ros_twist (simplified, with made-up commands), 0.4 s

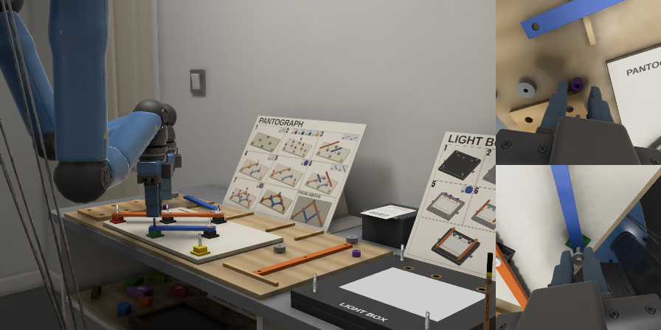R 304 -63 916, 0 0 -100, -71 -70 0, 16. L 503 193 886, 0 0 -100, -50 -87 0, 28. Base. Camera -429 -1256 1248, 64 75 -16, 76 -65 -1

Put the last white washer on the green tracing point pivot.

right_twist: {linear: {x: 0.002, y: 0.002, z: -0.008}, angular: {x: 0.00, y: 0.00, z: 0.00}}
right_gripper: {position: 0.000}
left_twist: {linear: {x: 0.000, y: 0.000, z: 0.000}, angular: {x: 0.00, y: 0.00, z: 0.00}}
left_gripper: {position: 0.028}
cmd_vel: {linear: {x: 0.000, y: 0.000}, angular: {z: 0.000}}
